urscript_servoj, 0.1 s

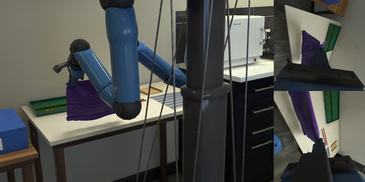R joints -51 -1 132 -39 -106 -45, 408 -19 239, 65 -15 -74, 72 -17 67, 2. L joints 3 -10 142 11 -91 -102, 456 193 240, 65 -16 -74, 72 -17 67, 2. Torso joints 722. Base. Camera -798 895 568, 73 -63 -26, -66 -75 -4
servoj([-0.8959, -0.0141, 2.3036, -0.6780, -1.8449, -0.7855]) # right
rq_move(250) # right
servoj([0.0511, -0.1808, 2.4731, 0.1893, -1.5816, -1.7812]) # left
rq_move(249) # left
set_torso([0.722])
set_base([0.000, 0.000, 0.0000])

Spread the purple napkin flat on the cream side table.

servoj([-0.8922, -0.0273, 2.2889, -0.6729, -1.8204, -0.7704]) # right
rq_move(255) # right
servoj([0.0474, -0.1887, 2.4528, 0.1872, -1.5523, -1.7838]) # left
rq_move(248) # left
